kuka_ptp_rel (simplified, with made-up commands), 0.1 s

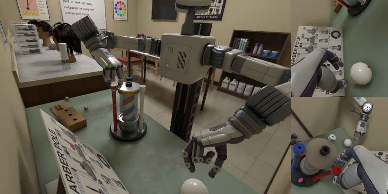R joints 97 20 -82 65 121 -80 -55, 591 -10 249, 0 0 -100, -20 98 0, 29, tips 15 25 124, 24 69 126, 7 68 125, -10 40 66, -21 40 59. L joints 78 68 -76 84 108 -56 -69, 619 391 135, 36 14 -92, -33 94 1, 33, tips 15 -23 124, 23 -71 125, 6 -71 125, -10 -40 66, -21 -39 59. Torso joints 575. Base. Camera 932 446 470, -69 -58 -44, -66 75 5

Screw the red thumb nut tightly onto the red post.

R: PTP_REL {A1 0.03, A2 -4.42, A3 0.77, A4 -7.48, A5 -0.12, A6 -7.80, A7 -10.90}
R: GRIP(29.0)
L: PTP_REL {A1 0.04, A2 0.01, A3 -0.01, A4 0.10, A5 -0.08, A6 0.00, A7 0.11}
L: GRIP(33.6)
